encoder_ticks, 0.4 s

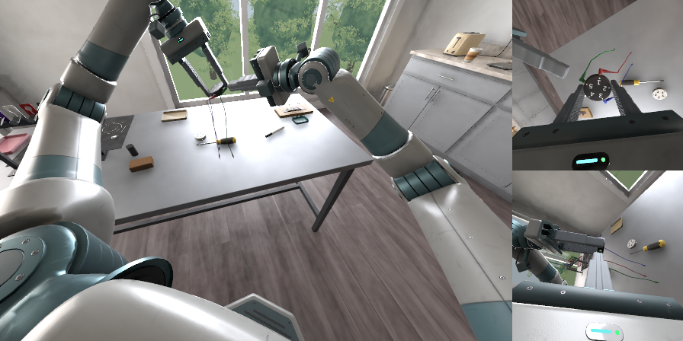R joints 77 0 -58 94 -113 51 -101, 599 316 1201, 20 93 -31, 27 -35 -89, 0. L joints 88 60 -49 93 100 -104 -116, 618 393 1176, 27 -36 -90, -39 81 -44, 60. Torso joints 670. Camera 130 36 1396, 63 28 -72, 40 -92 0
2930,2049,1393,3114,766,2626,898,0,3048,2727,1493,3108,3183,865,733,60,670

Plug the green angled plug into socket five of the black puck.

2928,2065,1397,3133,771,2631,902,0,3055,2719,1484,3122,3169,865,815,49,670
